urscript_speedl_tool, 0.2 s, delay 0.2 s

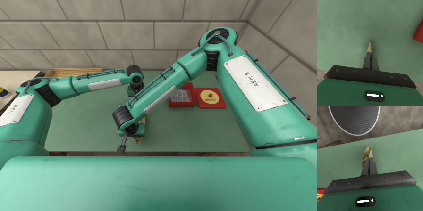R -115 534 185, 0 100 4, -100 0 0, 2. L -113 533 401, 0 100 -6, 100 0 0, 2. Base. Head 0 54. Camera 665, 0 81 58, 100 0 0

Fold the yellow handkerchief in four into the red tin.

speedl(in_tool([0.000, -0.076, 0.048, -0.22, -0.01, 0.00]), a=5) # right
rq_move(245) # right
speedl(in_tool([0.001, 0.077, 0.049, 0.24, 0.00, -0.02]), a=5) # left
rq_move(255) # left
set_base([0.000, 0.000, 0.00])
set_head([0.00, 0.00])
